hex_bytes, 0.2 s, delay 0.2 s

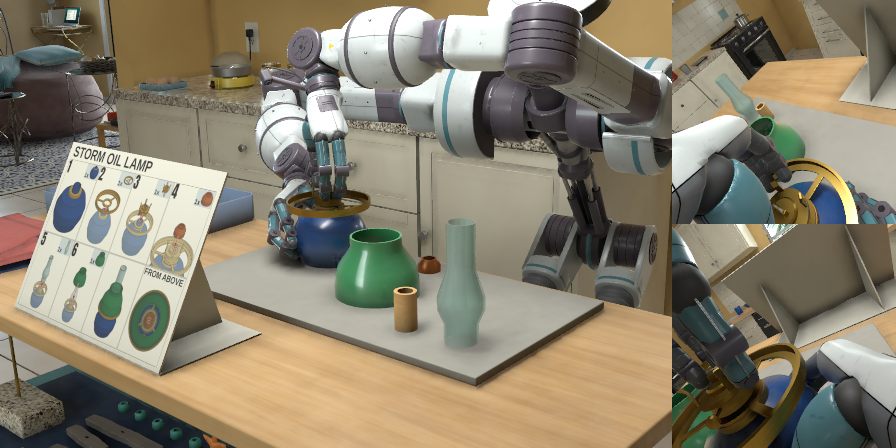R -48 502 1647, 58 45 -68, -76 -1 -65, 119, tips 21 -21 149, 30 134 152, 6 124 156. L -37 400 1637, -3 100 2, -29 -2 96, 64, tips 22 -16 154, 33 -100 155, 9 -100 155. Camera 1418, -1 28 96, 100 4 0

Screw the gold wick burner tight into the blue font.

8038018058008008000AC8008008008008008008008008008067FB82280480975C9377F57E080180083F8008027E9802
